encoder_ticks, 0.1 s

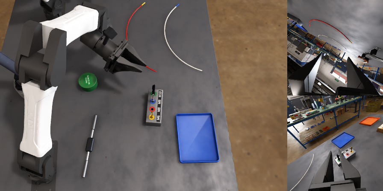R joints 64 38 81 88 158 -60, 372 -54 161, 75 -56 -34, -60 -80 -1, 21. L joints -41 -22 133 46 37 -36, 303 351 124, 70 -45 -55, 29 89 -36, 75. Camera 341 -490 828, 4 45 -89, 100 -9 0
2776,2484,2975,3048,3843,1370,21,1582,1801,3556,2572,2466,1634,75

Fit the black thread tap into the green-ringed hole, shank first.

done
